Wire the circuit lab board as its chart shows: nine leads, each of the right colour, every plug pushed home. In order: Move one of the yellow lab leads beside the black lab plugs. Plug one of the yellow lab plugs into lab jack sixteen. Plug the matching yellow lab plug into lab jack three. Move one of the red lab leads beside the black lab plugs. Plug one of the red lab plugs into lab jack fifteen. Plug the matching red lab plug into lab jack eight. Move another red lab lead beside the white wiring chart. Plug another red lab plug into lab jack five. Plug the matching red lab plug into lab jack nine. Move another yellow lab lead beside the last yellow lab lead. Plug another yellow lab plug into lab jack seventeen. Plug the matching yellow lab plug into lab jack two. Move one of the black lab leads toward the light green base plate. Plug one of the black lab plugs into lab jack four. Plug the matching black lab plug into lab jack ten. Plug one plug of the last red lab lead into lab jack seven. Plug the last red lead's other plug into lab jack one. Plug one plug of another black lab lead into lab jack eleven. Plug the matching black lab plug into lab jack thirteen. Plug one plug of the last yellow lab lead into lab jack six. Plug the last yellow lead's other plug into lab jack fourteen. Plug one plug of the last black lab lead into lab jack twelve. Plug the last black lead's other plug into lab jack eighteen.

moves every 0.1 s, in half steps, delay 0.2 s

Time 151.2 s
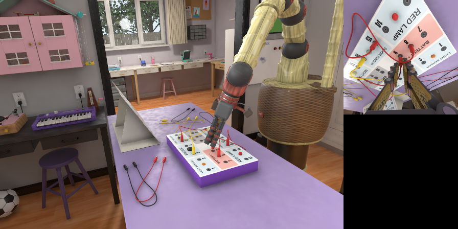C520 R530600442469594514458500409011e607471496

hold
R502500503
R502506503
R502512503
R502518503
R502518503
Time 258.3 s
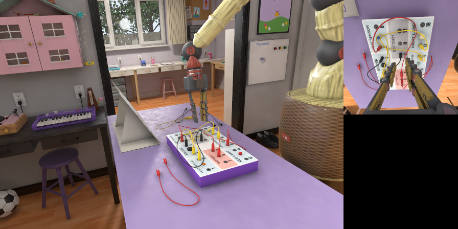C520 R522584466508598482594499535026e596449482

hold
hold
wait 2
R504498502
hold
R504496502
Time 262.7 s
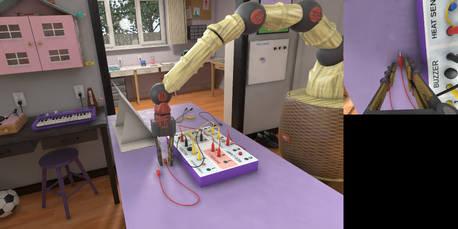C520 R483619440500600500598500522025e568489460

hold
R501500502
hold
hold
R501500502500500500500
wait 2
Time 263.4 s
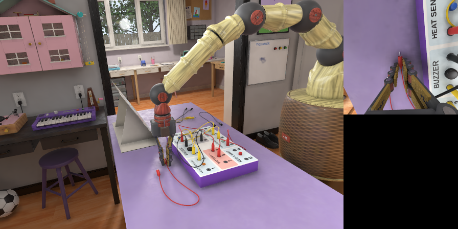C520 R483619440500600500598500522011e567489460

R501472502
R503444498
R511420480
R525422456500496500500
R533446424500494500500
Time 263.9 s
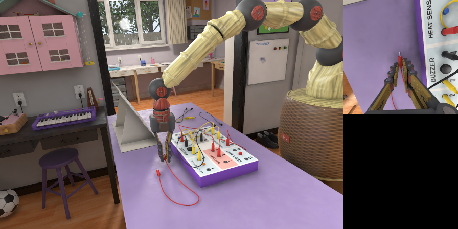C520 R483612439500600500598500521011e569486460

R539478402500494500500
R543496390499494498500
R543496390499494498500
R545492394500494500500
R546492395500494500500
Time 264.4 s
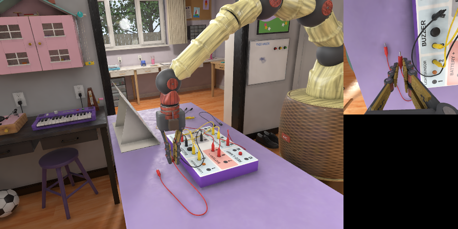C520 R493603415500600500596500526011e576478450

R547492393497494499500
R547494397495494499500
R556494424485494495500
R566492458473494490500
R580490498462496485500
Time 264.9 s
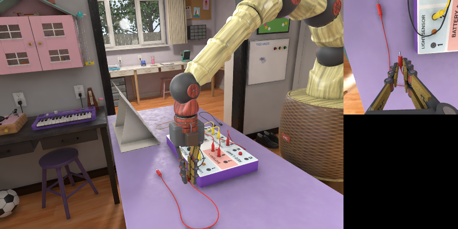C520 R504603389500600500595500531011e582478435

R592490524455496482500
R596492535454498480500
R592496537455498482500
R578508543461500483500
R558522550467500487500
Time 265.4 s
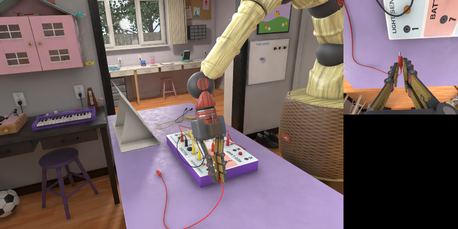C520 R528602388515592465594499535011e588468445

R529528548479500491500
R506526538
R497514523
hold
hold
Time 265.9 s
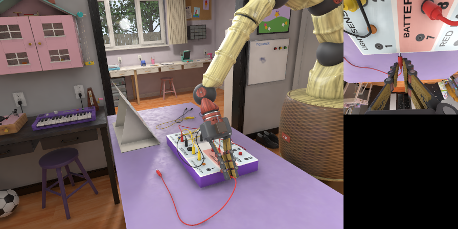C520 R537608398522582447594498535011e587470456

hold
hold
R497498506
R495498507
R495486512503500501500
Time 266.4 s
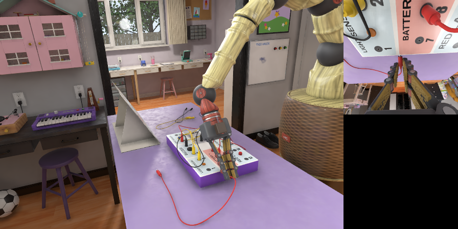C520 R537608399522582447593498535011e586470456

R496476514506500503500
R496470514509500504500
R497474515512500505500
R496476516515500505500
R495480519517500506500
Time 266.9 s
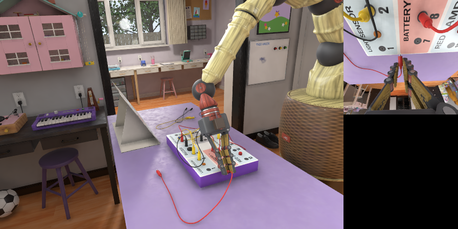C520 R536605401520585451594498535012e588467457

R495484519517498506500
R496486516515498505494
R500490509508500502494
R503488501503500501494
R503466498
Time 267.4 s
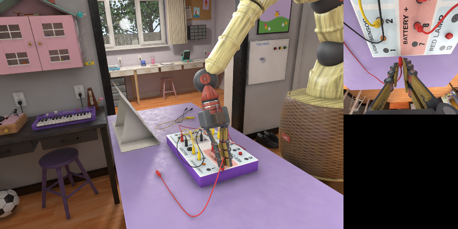C520 R534601405516592464593498536012e591462456

R503438501
R502416503500502500500
R506412510500510500500
R512426530500532500500
R521450553499554498500
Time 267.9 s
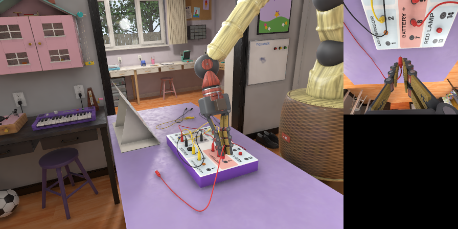C520 R534588405514592464594499534011e596454457

R524486562499562498500
R522520559500558500500
R514552536500538500500
R505570513502516499500
R501568502
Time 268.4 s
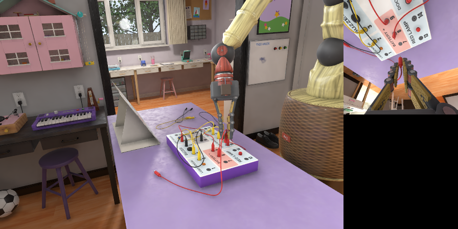C520 R539583418497592460599498488011e610443466

R501550502
R505522504
R505502504
hold
hold
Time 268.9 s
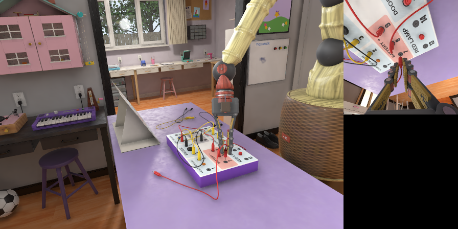C520 R539597419496592461599498484011e604450464

hold
hold
hold
R501496502498500501500
hold
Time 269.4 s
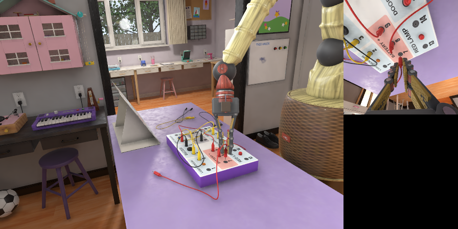C520 R539597419496592462599498484011e604451464

hold
hold
R503502501
R503506501502500499500
R503508501
R503506501
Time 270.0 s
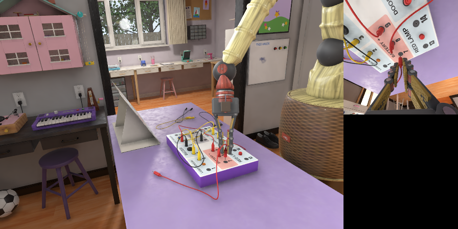C520 R539597418496592461599498484011e604451464

R504508502
R504506502
hold
hold
R503500501
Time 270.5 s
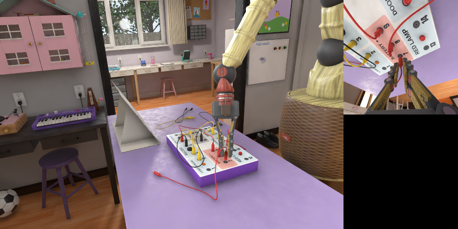C520 R539600418496592462599498484011e603452464

hold
hold
R501506502
R501512502498500501500
R502518503
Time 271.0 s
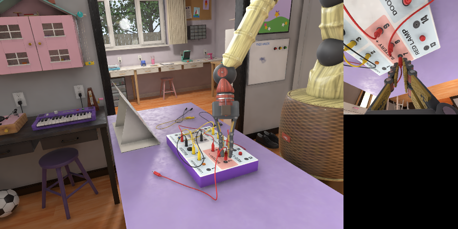C520 R539600418496592462599498484011e603452463

R504518502
R503520501503500501500
R502518499506500499500
R501514497506500499500
R502512496504500500500
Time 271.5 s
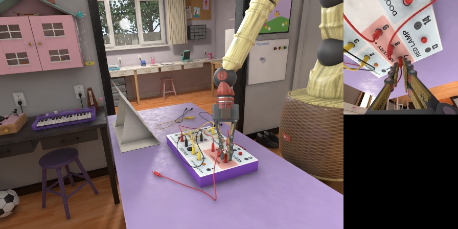C520 R539603418496592462599498484011e601455463

R502506499498500501500
R502502503494500501500
R502500503494500501500
hold
hold
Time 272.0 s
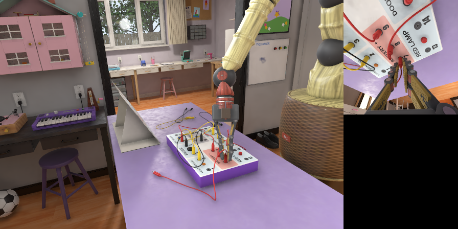C520 R539603418496592462599498484011e601454463

R503500501500500500510
hold
hold
hold
hold
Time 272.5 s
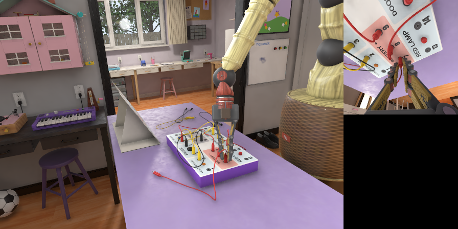C520 R539603418496592462599497484014e601454463

hold
R502492503
R500478509
R502460515501500502505
R503444521504500500500
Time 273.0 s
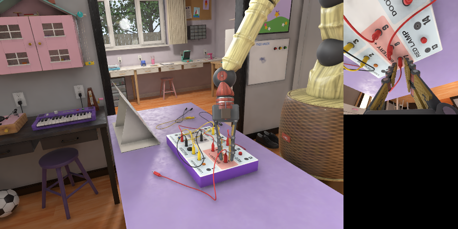C520 R539603418496592462599498484021e601454463

R506436519511500499500
R502434512520500498500
R503440505526500497500
R501454502523500496500
R499468503519500496500
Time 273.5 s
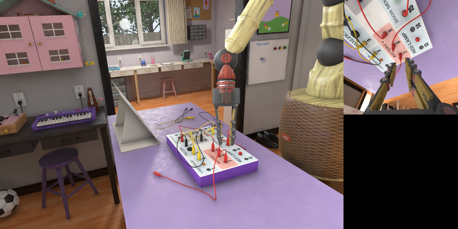C520 R540588422496596472599499484026e608444465

R500482504
hold
hold
hold
hold
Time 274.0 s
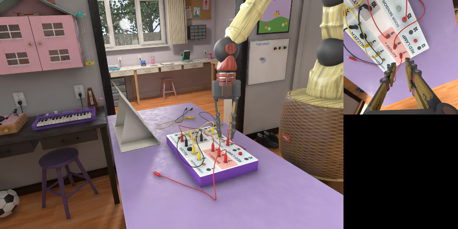C520 R540582423498598482599499484026e611440462

hold
hold
hold
R504496502
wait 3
R477500499503486501500
R447502496505472501500
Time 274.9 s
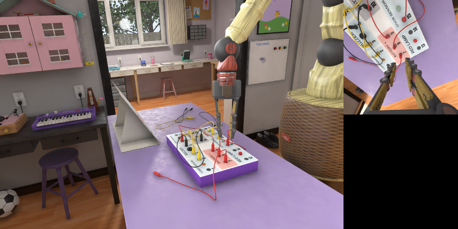C520 R540582423498598482599499484026e611440462

R417504492509460500500
R400506490509450500500
R393506490508446502500
R394504491509446504500
R394502491508446507500
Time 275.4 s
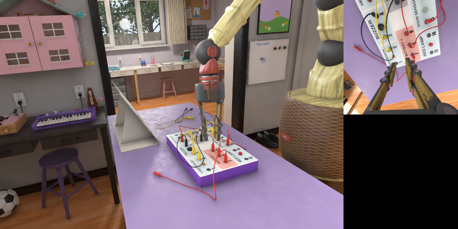C520 R524584421503599488599499512026e598449458

R393504490508444509500
R394510491508446509500
R401520492507450508500
R425542494504462507500
R452560497501476506500
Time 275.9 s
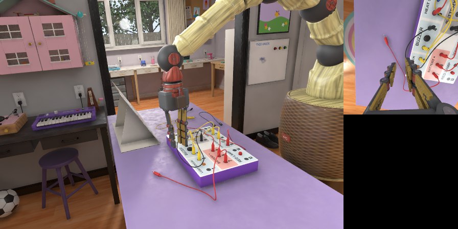C520 R494586417503600497580499559026e580468451

R479556500501488506500
R496538500
R503516501
R504504502
hold
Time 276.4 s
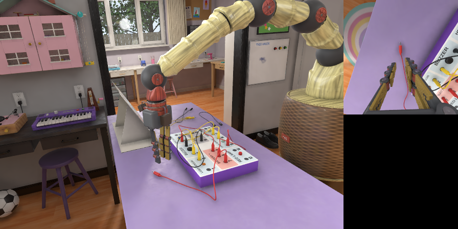C520 R482599416501600500566499575026e571483448

hold
R493524511
R483552519
R482570522500498500500
R487564517
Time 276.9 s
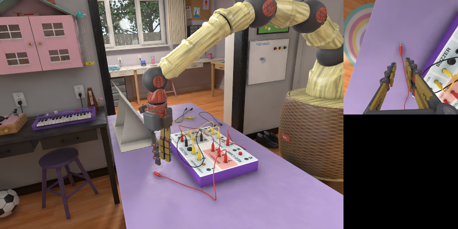C520 R482601416500600500566500575026e570485448

R496552509
R500534504
R504516502
hold
hold
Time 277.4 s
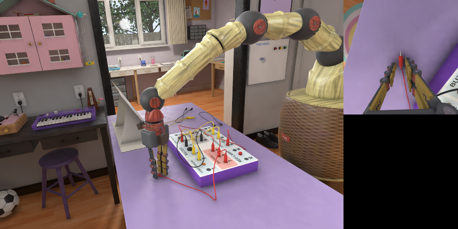C520 R478618419500600500566500575026e565497449

R503500501500500500485
R503502501
hold
R503502501498500501500
hold
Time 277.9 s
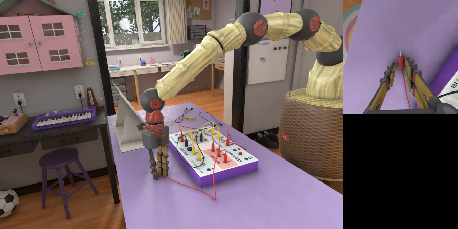C520 R478619419500600500566500575026e565498449

hold
hold
R501500502500500500497
hold
hold
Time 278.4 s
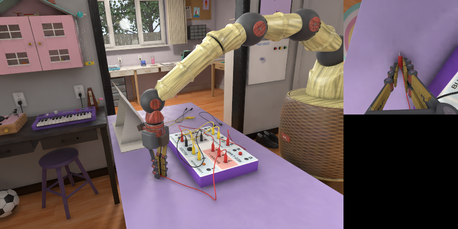C520 R478619420500600500566500575012e565498449

hold
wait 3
R504472502
R506442499498502501500
R517418481499506503500
R536422459500512500500
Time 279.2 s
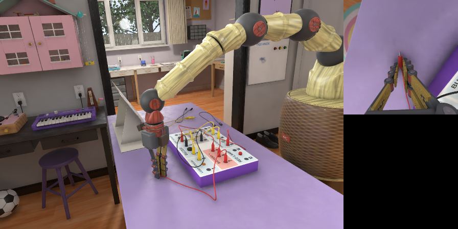C520 R478618420501600500566499575011e565497449

R555448432500518500500
R568478413500522500500
R572494404499526498500
R572494404499526498500
R574492407499526498500
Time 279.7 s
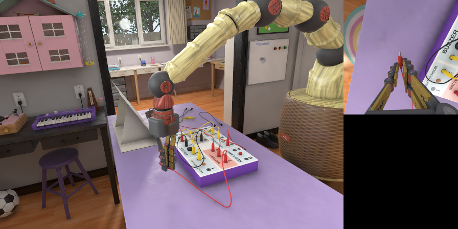C520 R488603406499600500575501566011e574483443

R575490414496526498500
R583492453489524493500
R592494496476522486500
R590492525464518481500
R585490532458514478500
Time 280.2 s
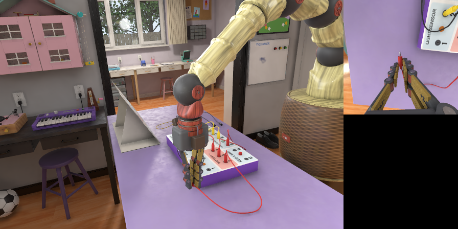C520 R508603383501600497589500547011e584477432

R581494530456510479500
R579498529456506479500
R566510539460502482500
R550520547464500486500
R527528547477500492500
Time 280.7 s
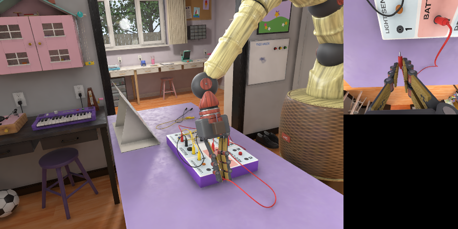C520 R531602389516591462594499535011e589465447

R504526539491500496500
R497514523
hold
hold
hold
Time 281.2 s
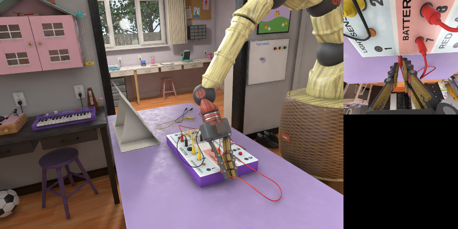C520 R537608399522582447594498535011e585470456

hold
hold
hold
R500496504
hold
hold
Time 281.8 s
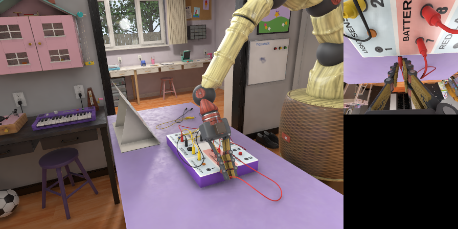C520 R537608399522582447594498535011e585470456

hold
R500498504
R497498506
R496488509503498501500
R498476513506498503500
R499472514510500506500
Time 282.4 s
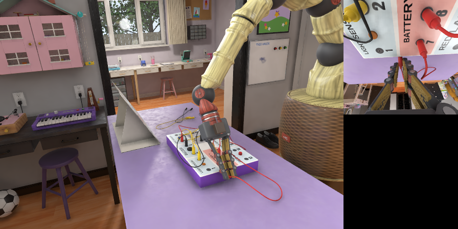C520 R536609399522582447594498535011e585470457

R498474517513500506500
R494476517515500505500
R492478518516500504500
R493482520517500506500
R496486518515500505494
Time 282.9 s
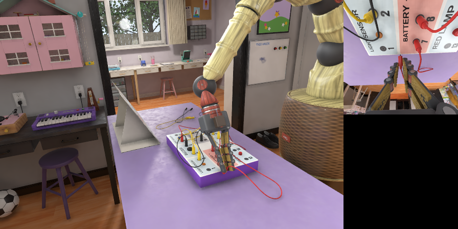C520 R535603403519587455593498536012e588464457

R500490509508500502494
R502488499503498501494
R503466498
R502438499
R501416502500504500500
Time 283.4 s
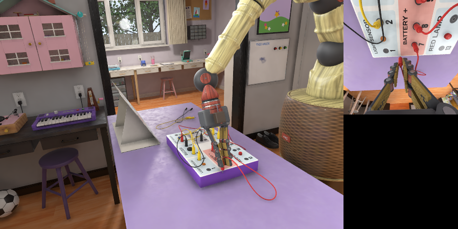C520 R534601405516592464593498536011e591460455

R498412504500510500500
R477426508500530500500
R457450513499552498500
R449488515499564498500
R451520514498560501500
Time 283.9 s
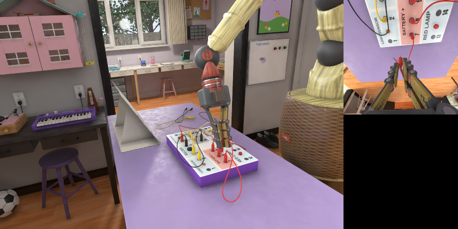C520 R532582406511592463597499526011e599449459

R471552510499538503500
R491568505501516502500
R504566502
R504550502
R504526502
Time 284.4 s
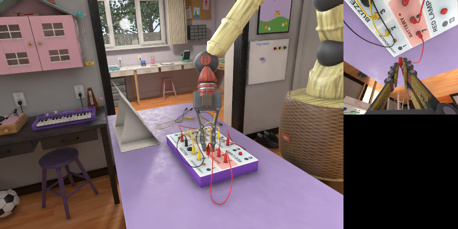C520 R522590408496592461599498485011e596453459

hold
hold
hold
hold
hold
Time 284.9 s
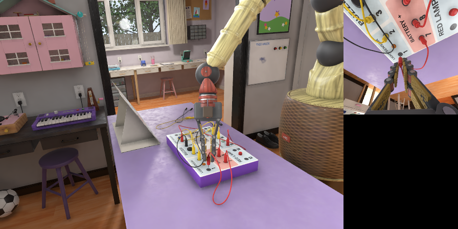C520 R522597408496592461599498485011e594456458

R501496502498502501500
R501496502
hold
hold
R502502499503500498500
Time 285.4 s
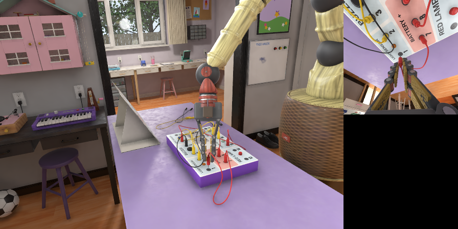C520 R522597408495592461599498484011e594456458

R502506499508500498500
R502508499
R503506501503500501500
R504504502
R504504502
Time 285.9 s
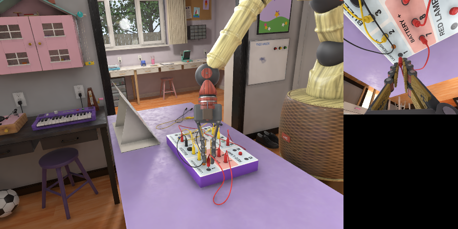C520 R522599407496593464599498484011e593457457

R503504501
R503502501
hold
hold
R503506501
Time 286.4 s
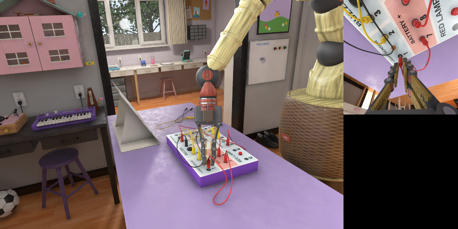C520 R522600408496594465599498484011e592458456

R504512502
R504518502
R504518502
R504520502502500499500
R503522501504500500500
R503514498506498499500
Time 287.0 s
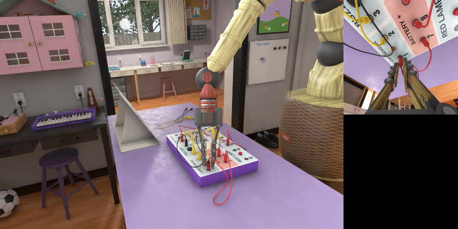C520 R522601408496593465599498484011e591459456

R502512496506500499500
R504508500500500500500
R504502502491500500500
R502500503
hold
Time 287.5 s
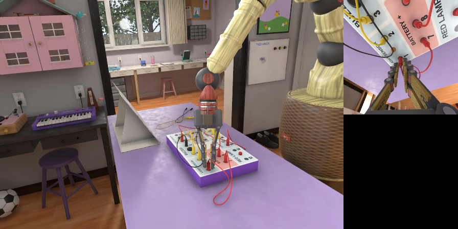C520 R522603407497595469599498484010e591460454

hold
R504500502499500503510
hold
hold
R503500501
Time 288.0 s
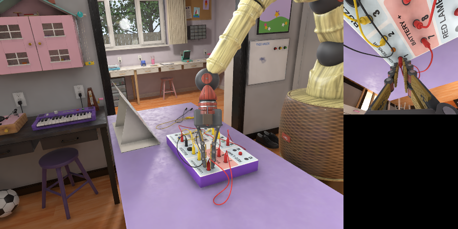C520 R522603408496594465599498484010e591460456

hold
hold
R501486506
R502470512
R503452517502500499505
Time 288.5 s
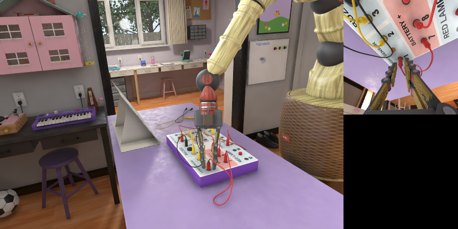C520 R522603407496594465599499484021e591460456

R504442519503500498500
R503436514511500499500
R505434509520498498500
R504440502523498496500
R501456502520500495500
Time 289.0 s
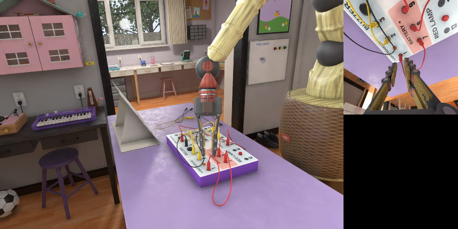C520 R523592411496595468599499484021e596452458

R499474503512500498500
R500488504506500499500
hold
R503496501
hold
